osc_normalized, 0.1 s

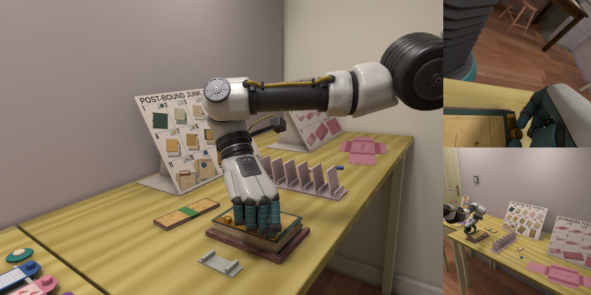R 485 -337 815, 0 0 -100, -23 97 0, 5, tips 17 32 107, 18 61 108, 6 43 74, -10 40 66, -22 39 60. Base. Camera 587 124 1092, -9 -96 -25, -99 10 -5

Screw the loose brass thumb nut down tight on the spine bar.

[0.003, -0.002, -0.004, 0.001, -0.006, -0.170, 0.96, 0.003, 0.008, 0.003, 0.004, -0.008, 0.001, 0.000, 0.000, 0.000, 0.000, 0.000, 0.000, 0.000, 0.000, 0.000, 0.000, 0.000, 0.000]
